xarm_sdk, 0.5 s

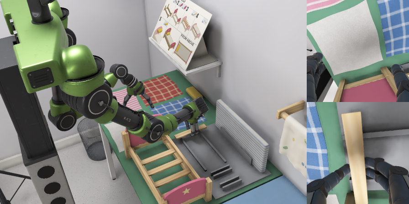R 600 76 42, 0 6 -100, 1 -100 -6, 23, tips 0 -21 145, 12 19 147, -12 20 146. L 394 261 159, 0 0 -100, 90 -43 0, 126, tips 0 75 145, 12 -74 147, -12 -74 147. Base. Camera -46 -1121 1292, 28 74 -61, 91 -41 -8
right.set_servo_cartesian([600.4, 75.5, 42.0, -176.7, 0.1, 0.3])
right.set_gripper_position(157)
right.move_thumb(0.0, -20.7, 144.8)
right.move_index(11.5, 19.5, 146.7)
right.move_middle(-11.5, 20.0, 146.3)
left.set_servo_cartesian([394.2, 260.9, 159.1, -179.8, 0.1, 64.7])
left.set_gripper_position(850)
left.move_thumb(0.0, 75.2, 145.4)
left.move_index(11.5, -74.1, 146.5)
left.move_middle(-11.5, -74.1, 146.5)
base.move(0.0, 0.0, 0.0)

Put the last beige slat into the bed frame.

right.set_servo_cartesian([569.2, 35.4, 99.4, -169.4, 0.1, 0.3])
right.set_gripper_position(60)
right.move_thumb(0.0, -12.0, 142.4)
right.move_index(11.5, 10.7, 144.4)
right.move_middle(-11.5, 13.0, 144.4)
left.set_servo_cartesian([394.0, 260.5, 159.3, -179.9, 0.0, 64.7])
base.move(-0.1, 0.0, 0.0)
